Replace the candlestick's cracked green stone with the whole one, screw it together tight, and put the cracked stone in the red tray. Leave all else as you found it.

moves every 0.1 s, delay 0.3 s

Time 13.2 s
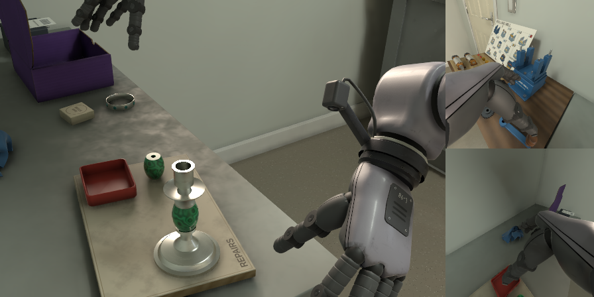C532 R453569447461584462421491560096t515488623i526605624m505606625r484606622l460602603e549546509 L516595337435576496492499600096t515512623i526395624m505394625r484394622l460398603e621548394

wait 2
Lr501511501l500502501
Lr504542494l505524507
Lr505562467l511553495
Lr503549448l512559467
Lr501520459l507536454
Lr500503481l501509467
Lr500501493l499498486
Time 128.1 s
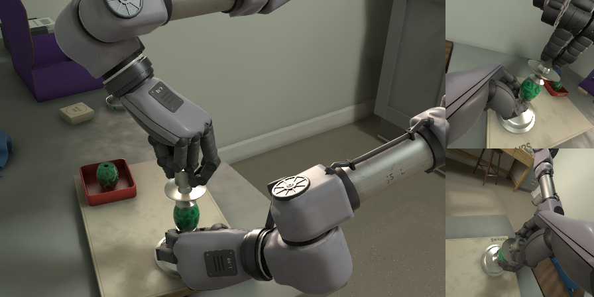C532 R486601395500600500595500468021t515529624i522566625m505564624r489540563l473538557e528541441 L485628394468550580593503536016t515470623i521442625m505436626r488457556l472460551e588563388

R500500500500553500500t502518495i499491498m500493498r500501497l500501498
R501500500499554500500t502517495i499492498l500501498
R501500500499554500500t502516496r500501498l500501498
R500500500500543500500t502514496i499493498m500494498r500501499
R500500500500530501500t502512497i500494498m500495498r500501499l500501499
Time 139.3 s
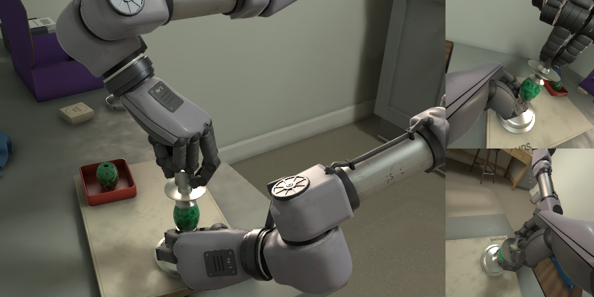C532 R486601395500600500595500468024t515528624i522567625m505566625r489540565l473537559e528540440 L485628394468550580593503536016t515470624i521442625m505436626r488457556l472460551e588563388

R501501500500537500500t502518494l500500498
R501501500500545500500t501516495i499492498m500493498r500500497l500500498
R501500500499549500500t501515496m500494498l500500498
R501501500499552500500t501514496i499493498r500501497l500501498
R501501500499554500500t501513496m500495498l500501498
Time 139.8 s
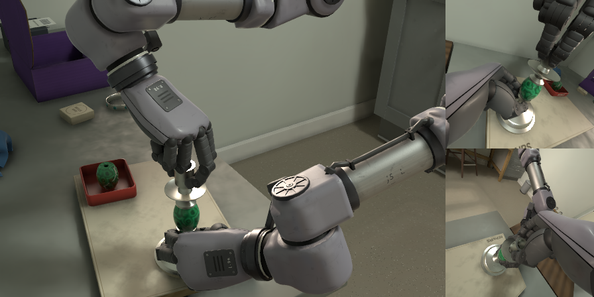C532 R485601395500600501585501447020t515530624i522566625m505564624r489540561l473537556e533552446 L485628394468550580593503536016t515470624i521442625m505436626r488457556l472460551e588563388

R500500500500553500500t502512497i500494499
R500500500500542500500t502511497r500501499l500501499
R500500500500529500500t501508498i500496499m500497499
R500500500500516501500t500503499i500498499m500499499
R500500500500507501500t499500500i500500499m500501500r500499501l500499501
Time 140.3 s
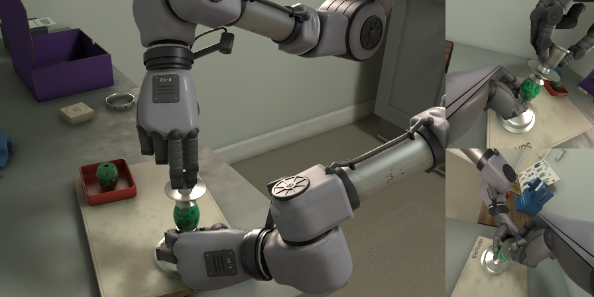C532 R486601395500600500498500400021t515529624i522566625m505564625r488541557l473538552e552572454 L485628394468550580593503536016t515470624i521442625m505436626r488457556l472460551e588563388

Rt499500500i500501500
R500500500501501500500t500499500i500501500m500501500
Ri500501500m500501500
Rt500497500i500503500m500503500
Rt500494500i501506500m500506500r500500502l500500502
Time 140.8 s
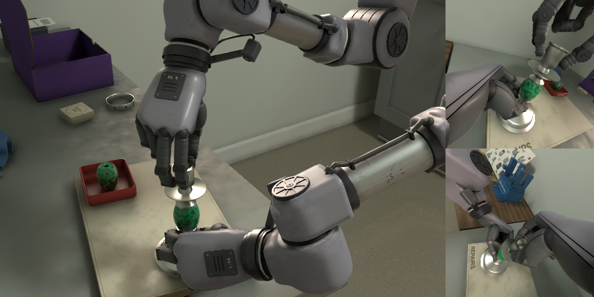C532 R486601395500600499469499405024t515527624i522567625m505566625r488541557l473538552e560574453 L485628394468550580593503536016t515470624i521442625m505436626r488457556l472460551e588563388

Ri500504500r500499505l500500504
Rr500499506l500499505
R501501500500498500500r500500505
R501501500500487500500r500500504l500500502
R500501501500473500500l500500501
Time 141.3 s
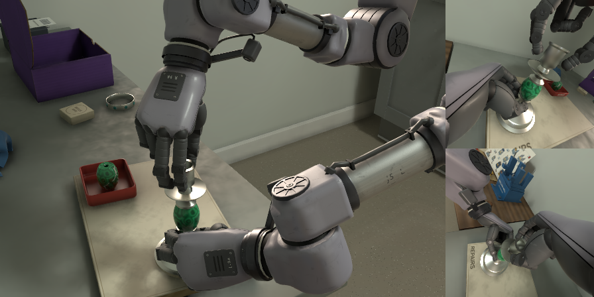C532 R486601395500600500469500405035t514522624i523572625m505571625r489540560l473538555e560574452 L485628394468550580593503536016t515470624i521442625m505436626r488457556l472460551e588563388

R500500501500460500500m500501500l500500501
R500500500500451500500
R500500500500447499500
R500499501500446499500t501502500i500499500m500499500
R500499501500449499500t501505500i500496500m500496500
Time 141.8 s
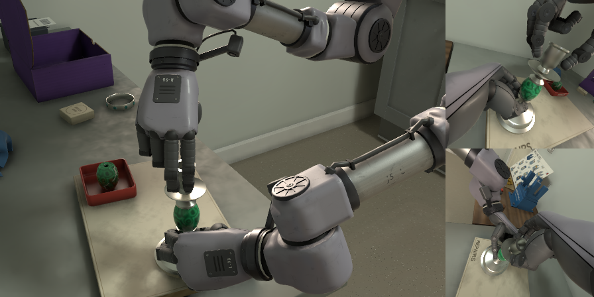C532 R486601395500600500505500400037t514521624i523572625m505572625r489540566l473537559e551571454 L485628394468550580593503536016t515470624i521442625m505436626r488457556l472460551e588563388

R500499500500453499500t500505500
R501499500500461499500t500504500i500496500m500496500
R501499500500474500500t500504500i500496500m500496500
R501500501500485500500t500504500i500496500m500496500
R501500500500492500500t500502500i500499500m500501500
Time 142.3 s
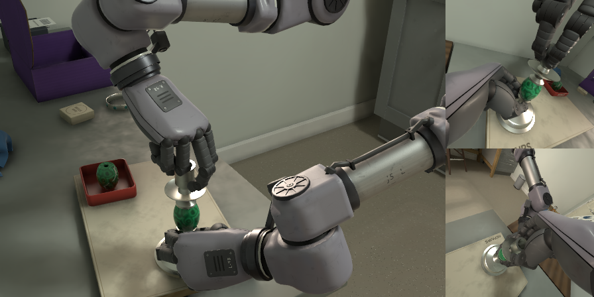C532 R486601395500600500584500446030t515525624i522569625m505570625r489540566l473537559e531550445 L485628394468550580593503536016t515470624i521442625m505436626r488457556l472460551e588563388

R501501500500503500500t501508498i500496499m500498499r500500498l500501499
R501500500500515500500t501515495i499493498m500495498r500500497l500500497
R501501500500529500500t501517495i499492498m500493498r500500497
R501501500500540500500t502518494i499489497m500492497r500500497l500500498
R501500500500547500500t502515495i499491497m500494498r500500497l500500498
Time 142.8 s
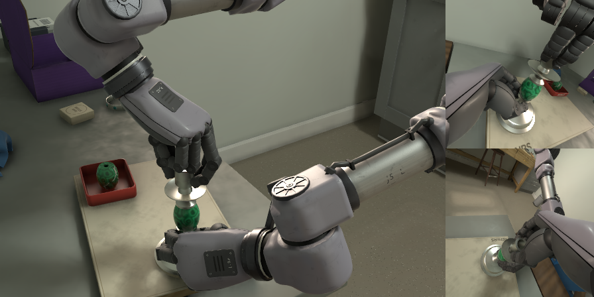C532 R486601395500600500595500468024t515528624i522567625m505567625r489540565l473538559e527540440 L485628394468550580593503536016t515470624i521442625m505436626r488457556l472460551e588563388

R501500500500550500500t502517495i499490497m500493498r500500497l500500498
R501500500500553500500t502519494i499489497r500501497l500500498
R501500500499554500500r500501497l500501498
R500500500499549500500i499490497l500501498
R500500500500538500500t503518495r500501498l500501498
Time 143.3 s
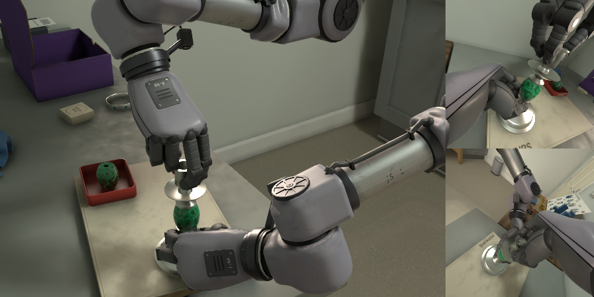C532 R486601395500600501549501413021t515529624i522566625m505564624r489540560l473537555e540563452 L485628394468550580593503536016t515470624i521442625m505436626r488457556l472460551e588563388

R500500500500525501500t502511498i500494499m500496499r500501499l500500499
R500500500500513501500t500502500i500499500m500499500r500500501l500500501
R500500500501501500500t499500500i500501500m500501500
R500500500501485500500t500500499
R500501500500470500500t500500499m500501499
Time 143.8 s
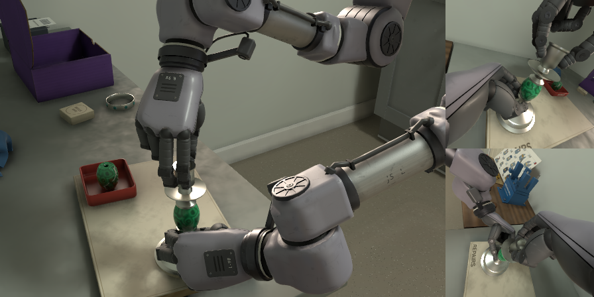C532 R486601395500600499474499403021t515529624i522566625m505564624r488542557l473539552e559574453 L485628394468550580593503536016t515470624i521442625m505436626r488457556l472460551e588563388

R500501500500456500500t500500499i500501500m500501500
R500500500500448500500t500497500i500504500m500504500
R500499500500446499500t500494500i501506500m500507501r500499503l500499503
R500500501500447499500t500498501i500497500m500498501r500499508l500499506
R500500501500451499500t501503500i500498500m500499500
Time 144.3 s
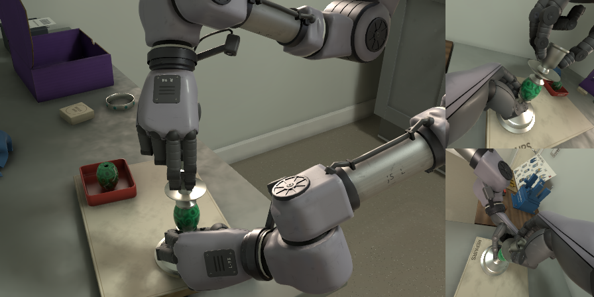C532 R486601395500600500501500400025t515527624i522567625m505566624r488541558l473539553e550570454 L485628394468550580593503536016t515470624i521442625m505436626r488457556l472460551e588563388

R501500500500455499500t501513498i499494499m500494498r500500502l500500501
R501499500500465500500t500502500i500501500m500498500r500500501l500500501
R501499501500477500500t500499500i500501500m500501500
R502499500500487500500t500507498i500496499m500498499r500501500l500501500
Rt501514496i499492498m500494498r500500497l500500497
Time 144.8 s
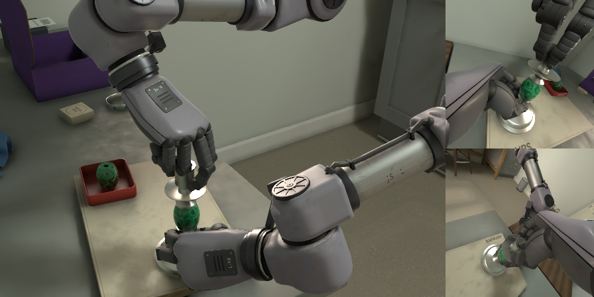C532 R486601395500600500586500449025t515527624i522567625m505567624r489540565l473538559e531548444 L485628394468550580593503536016t515470624i521442625m505436626r488457556l472460551e588563388

R501501500500507500500t501512497i500494499m500495499r500500497
R500500500500519500500t501508499i500497500m500498500r500500497l500500498
R501501500500532500500t501510498i500496499m500498499r500500497l500500498
R501501500500542500500t501512497i500494498m500496498l500500498
R501501501500548500500t501513496i499493498m500495498r500501497l500500498
